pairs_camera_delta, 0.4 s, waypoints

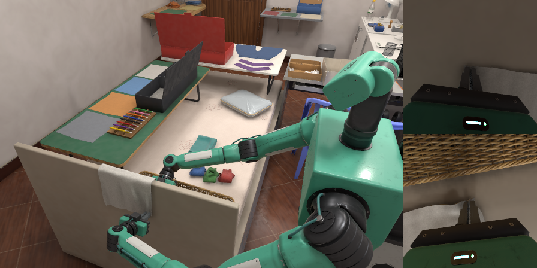R -209 313 1266, -33 83 -45, 93 21 -30, 5. L -232 345 1212, 32 -14 94, -93 -21 29, 5. Base. Camera 1150, 0 -82 -57

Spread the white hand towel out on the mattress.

R: position x=+20 y=-25 z=+19 rotation rx=+5.1 ry=+0.8 rz=-1.8 grip=+1 | L: position x=-10 y=+15 z=-39 rotation rx=-5.5 ry=-1.4 rz=+1.9 grip=-1 | base forward=+0 left=+0 turn_left=+0.0
